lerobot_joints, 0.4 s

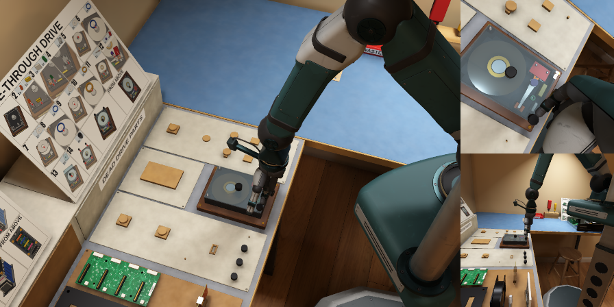R joints -51 41 123 16 99, 289 334 88, -41 44 -80, 54 -59 -60, 46, tips 15 3 124, 14 85 125, 6 44 74. Torso joints 740. Base. Camera -339 606 1145, 59 -19 -79, -31 -95 0
{"j1.pos": -51.1, "j2.pos": 40.7, "j3.pos": 123.1, "j4.pos": 16.3, "j5.pos": 98.6, "grip.pos": 48, "thumb_x.pos": 15.4, "thumb_y.pos": 3.3, "thumb_z.pos": 124.4, "index_x.pos": 14.4, "index_y.pos": 85.2, "index_z.pos": 125.5, "middle_x.pos": 6.4, "middle_y.pos": 43.7, "middle_z.pos": 74.0, "t1.pos": 740.4, "forward.pos": 0.0, "left.pos": 0.0, "turn_left.pos": 0.0}

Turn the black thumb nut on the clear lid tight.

{"j1.pos": -50.2, "j2.pos": 42.3, "j3.pos": 118.9, "j4.pos": 18.9, "j5.pos": 43.8, "grip.pos": 50, "thumb_x.pos": 15.2, "thumb_y.pos": 2.8, "thumb_z.pos": 124.3, "index_x.pos": 15.0, "index_y.pos": 89.5, "index_z.pos": 125.5, "middle_x.pos": 5.7, "middle_y.pos": 43.9, "middle_z.pos": 73.9, "t1.pos": 740.4, "forward.pos": 0.0, "left.pos": 0.0, "turn_left.pos": 0.0}
